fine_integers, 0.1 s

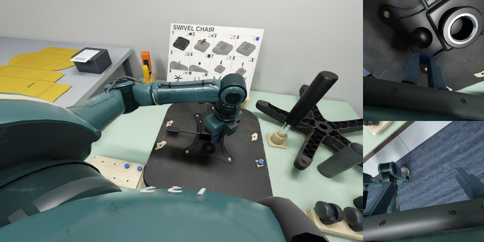R 267 -422 251, -1 0 -100, 0 -100 0, 110. L 419 96 156, -1 1 -100, 91 -42 -1, 16. Base. Head 32 48. Camera 96 41 586, 57 35 -74, 52 -85 0
26730,-42216,25081,31403,-17,-169,11000,41869,9605,15556,-26427,-16809,60,1590,0,0,0,5524,8366

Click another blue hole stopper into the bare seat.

26726,-42224,25069,31414,-18,-170,11000,45946,5863,15381,-26495,-16842,21,0,-3,13,2,5520,8366
